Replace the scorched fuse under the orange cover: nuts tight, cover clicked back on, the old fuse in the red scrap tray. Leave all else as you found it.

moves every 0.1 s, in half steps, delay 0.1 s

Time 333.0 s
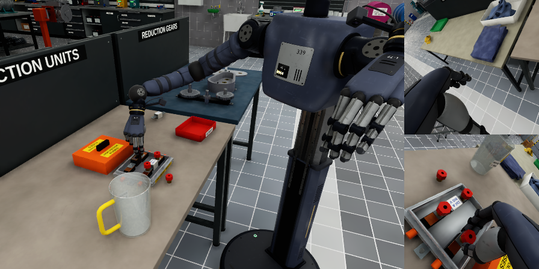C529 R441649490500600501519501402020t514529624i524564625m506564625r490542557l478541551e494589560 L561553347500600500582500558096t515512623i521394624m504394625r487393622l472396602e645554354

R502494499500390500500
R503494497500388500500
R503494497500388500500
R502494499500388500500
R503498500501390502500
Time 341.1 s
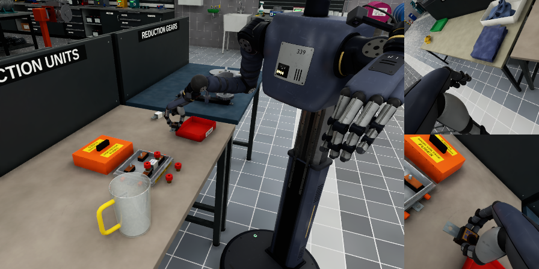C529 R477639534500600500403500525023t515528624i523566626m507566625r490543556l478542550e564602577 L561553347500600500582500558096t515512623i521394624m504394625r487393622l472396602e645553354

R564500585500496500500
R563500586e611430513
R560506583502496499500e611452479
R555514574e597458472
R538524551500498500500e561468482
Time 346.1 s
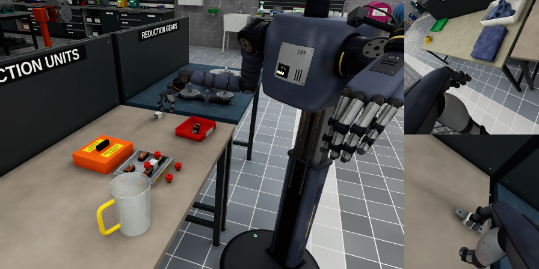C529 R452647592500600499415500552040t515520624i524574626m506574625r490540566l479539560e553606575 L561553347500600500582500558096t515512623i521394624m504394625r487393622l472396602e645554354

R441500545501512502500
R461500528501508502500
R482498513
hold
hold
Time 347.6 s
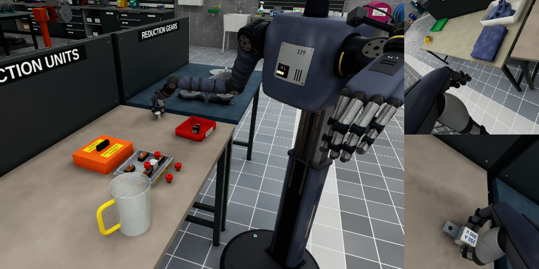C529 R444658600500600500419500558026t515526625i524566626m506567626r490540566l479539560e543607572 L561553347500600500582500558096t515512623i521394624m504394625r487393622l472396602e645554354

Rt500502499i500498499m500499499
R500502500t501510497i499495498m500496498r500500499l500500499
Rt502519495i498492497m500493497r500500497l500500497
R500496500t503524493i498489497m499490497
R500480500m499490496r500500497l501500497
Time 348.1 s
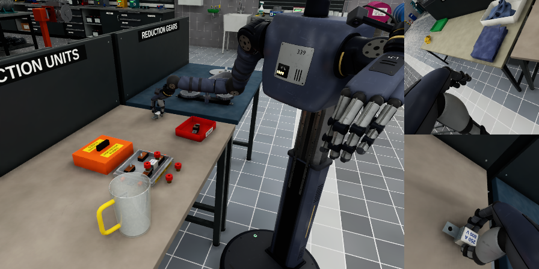C529 R444658600500600500419500559023t515528624i524565625m507566625r490540564l479539558e543608572 L561553347500600500582500558096t515512623i521394624m504394625r487393622l472396602e645554354

R500458500500498500500i498488497r500500497l501501497e504486517
R500428497500496500500t502521493e505478527
R500412487500494500500r500500497l500500498
R498428454500494500500i499488496r500500497l500500498
R495456420500494500500
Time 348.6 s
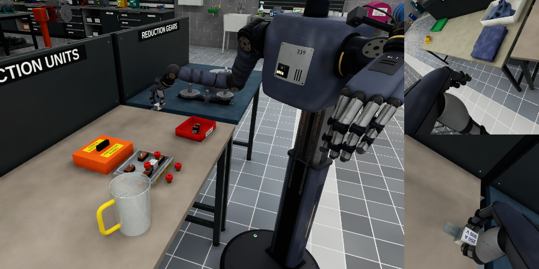C529 R444641596500600500417500556023t515528624i523565626m506566625r490540559l479540554e544604577 L562553348500600500582500558096t515512623i521394624m504394625r487393622l472396602e645554354

R494482397500494500500r500501498l500501498
R493494393500494500500
R494500392
R496500393499496498500r499501499l500501499
R494498395499494498500e477516473
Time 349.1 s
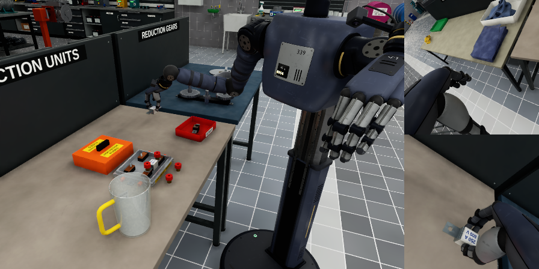C529 R442639568500600500415500552023t514528624i524565625m506566625r490541557l479541552e540609569 L561553347500600500582500558096t515512623i521394624m504394625r487393622l472396602e645554354

R494498395500494500500e475514471
R494500392500494500500r500501499e473516465
R494500392499494498500
R493498393500494500500
R493498393500496500500
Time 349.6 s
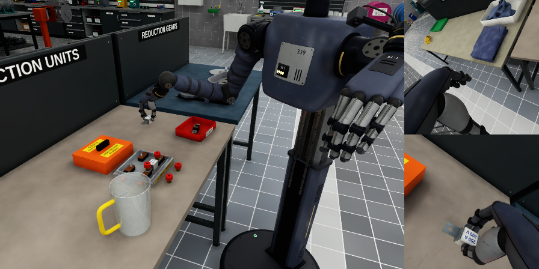C529 R440639539500600501412500548023t514528624i524565625m506566625r490542556l478541551e533614559 L561553347500600500582500558096t515512623i521394624m504394625r487393622l472396602e645553354

R496500393497496500500
R496500393497494500500
R494500392500494500500
R493498393500494500500
R493498393500494500500e465504438
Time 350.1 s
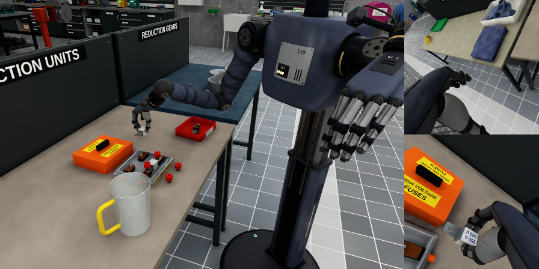C529 R439639513500600500410500544023t514528624i524565625m506566625r490542556l478541551e526617546 L562553347500600500582500558096t515512623i521394624m504394625r487393622l472396602e645553354

R496500393499494498500e467502436
R494500395497494500500
R495504399
R496522424500496500500
R498542454500496500500
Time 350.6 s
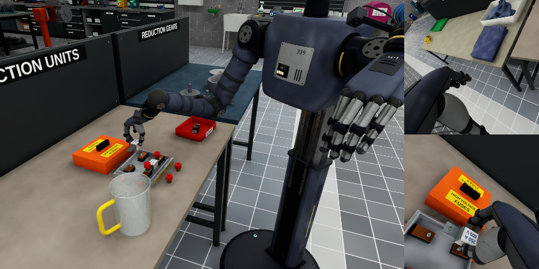C529 R437641483500600500408500540023t514528624i524565625m506566625r490542556l478541551e517618526 L561553347500600500582500558096t515512623i521394624m504394625r487393622l472396602e645553354

R499550480500496500500
R500542497
R501524502498498501500
R501508502
hold
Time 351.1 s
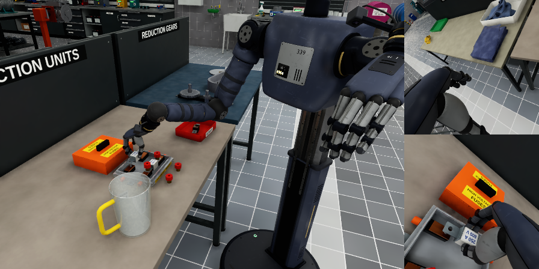C529 R437650481500600500407500538023t514528624i524565625m506566625r490542556l478541551e519619525 L561553348500600500582500558096t515512623i521394624m504394625r487393622l472396602e645554354

hold
R500500500
R503504500
R503510500499500498500
R500516500
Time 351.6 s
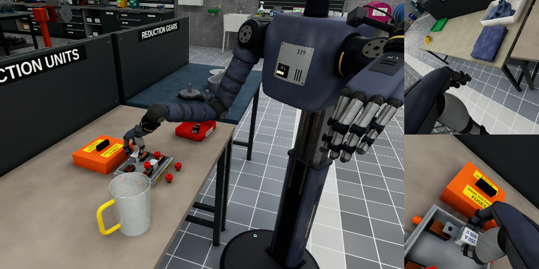C529 R438651481500600499407501538023t514528624i524565625m506566625r490542556l478541551e520619525 L561553347500600500582500558096t515512623i521394624m504394625r487393622l472396602e645554354

R500518500
R500516500
R500510500
hold
hold
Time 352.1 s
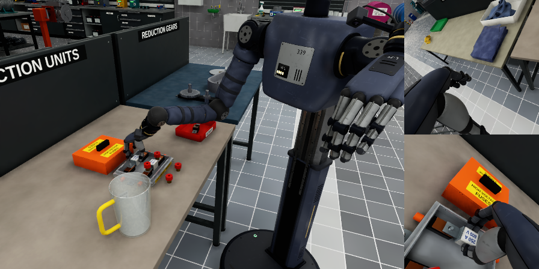C529 R438654481501600499407501538023t514528624i524565625m506566625r490542556l478541551e521619525 L561553347500600500582500558096t515512623i521394624m504394625r487393622l472396602e645554354

hold
Rt501511497i499494498m500495498
R500496500t501500500i500499500m500499500
Rt500499500i500502500m500502500
R500496500t500498500i500503500m500503500
R500484500t500497500i500504500m500504500
R502468499500494500500t500496500i500505500m500504500r500499502l500499502
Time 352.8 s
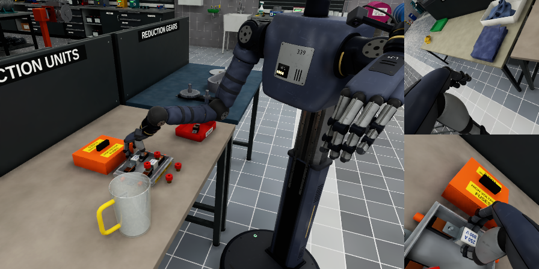C529 R438654481501600499407501538028t514525625i524567625m506568625r490542556l478541551e520619525 L561553347500600500582500558096t515512623i521394624m504394625r487393622l472396602e645554354

R506452498501474502500r500499504l500499504e489494530
R515444493501452502500t500499500i500502500m500501500l500499503e487490553
R542460475500434500500r500499506l501499505
R567482456500426500500
R582496446500424500500r500499505l501499504
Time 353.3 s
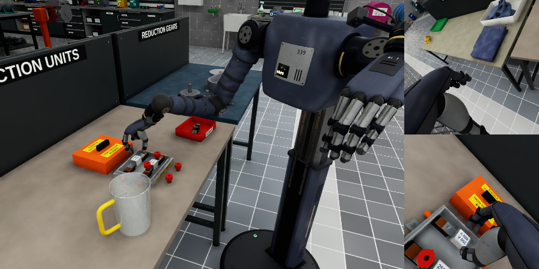C529 R444643477500600500400500500035t514522625i524572626m506571625r490541562l478540556e520618537 L561553347500600500582500558096t515512623i521394624m504394625r487393622l472396602e645554354

R585498443500426500500r500500502l500500502
R585500443500426500500r500500502
R583502443500426500500
R575510449499428498500
R564518458499430498500
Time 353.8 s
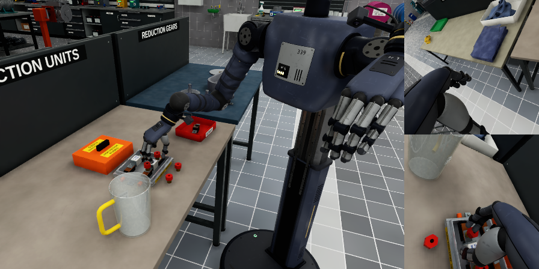C529 R466642462499600501423500436035t514522625i524572626m506571625r490540566l479539559e520615547 L562553347500600500582500558096t515512623i521394624m504394625r487393622l472396602e645553354

R540526473499444498500
R517530489499462498500
R503522497499482498500
hold
R500502500500500500500
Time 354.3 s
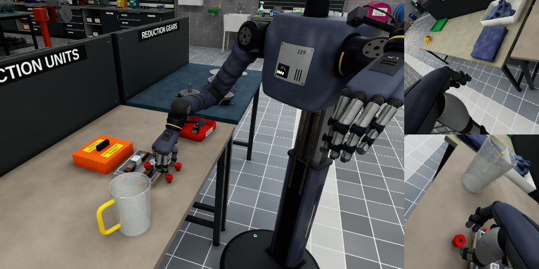C529 R473648457500600500451500413035t514522625i524572626m506571625r490540566l479539559e517612550 L561553347500600500582500558096t515512623i521394624m504394625r487393622l472396602e645553354

hold
R500502500
R498514501
R498526501
R500532500
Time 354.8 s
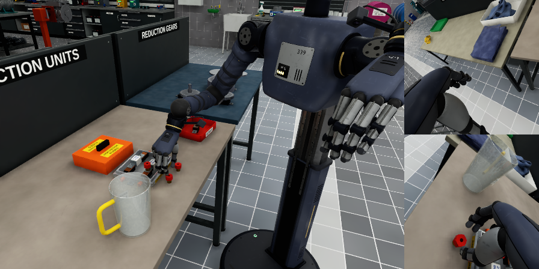C529 R473650457500600500451500413035t514522625i524572626m506571625r490540566l479539559e517612550 L562553347500600500582500558096t515512623i521394624m504394625r487393622l472396602e645553354

R500532500t501505500i500495500m500496500
R500528500t501506500i500494500m500495500
R500522500t500506500i500494500m500495500
R501512502t500505500i500494500m500495500
Rt500505500i500494500m500495500
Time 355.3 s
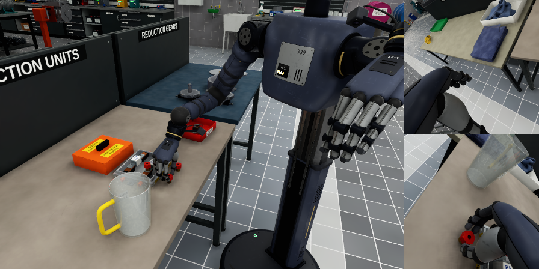C529 R473657457500600500451500413024t515527625i524566626m506566625r490540566l479539559e519613550 L562553347500600500582500558096t515512623i521394624m504394625r487393622l472396602e645553354

Rt500503499i499498499m500499499
Rt501510497i499496498m500497498r500500498l500500499
Rt502517494i498494497m500495497r500500497l501500497
Rt502518494i499492497m500493497
R500496500500498500500i499491497m500492497r500500497
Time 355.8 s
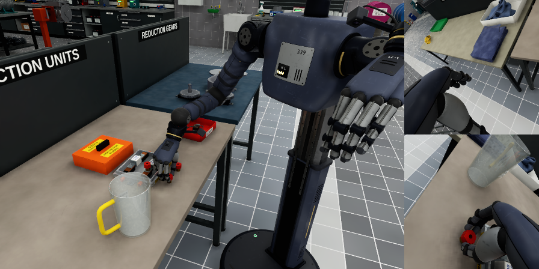C529 R473658457500600500451500413020t515530624i524565625m506565625r490540564l479539557e519613550 L562553347500600500582500558096t515512623i521394624m504394625r487393622l472396602e645553354

R500480500500488500500t501515496r500500497l500500498
R497458500500478500500i498491498l500500498
R496430501500458500500r500500497l500500498
R488414505500440500500t502516495r500500497l501501498
R456430516502428499500
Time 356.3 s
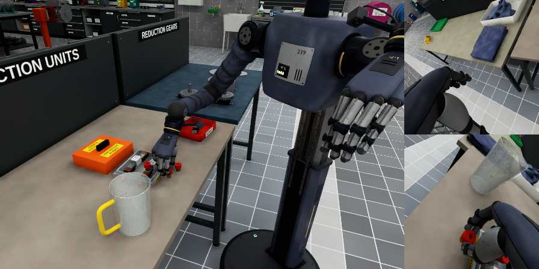C529 R473647457499600500473500404020t515529624i524564625m506565625r490540560l479540554e507605554 L562553347500600500582500558096t515512623i521394624m504394625r487393622l472396602e645553354

R424458528502422499500r500501498l500501498e419442485
R404480535499426498500e432456463
R398492534499430498500
R398498537500432500500r499501498l500501499
R404500535500432500500
